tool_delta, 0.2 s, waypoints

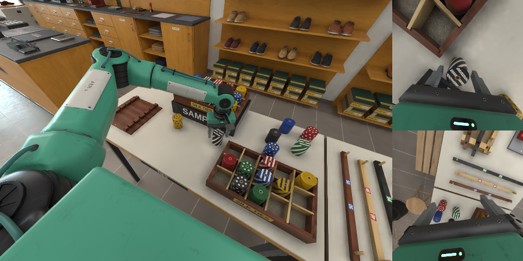R 660 299 321, -1 100 0, -4 0 -100, 110. L 101 506 434, 0 100 0, -100 0 -2, 70. Base. Camera 561, 0 74 67, 100 0 0

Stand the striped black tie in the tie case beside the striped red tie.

R500500500500500500500 L500500500500500500474 B500500500
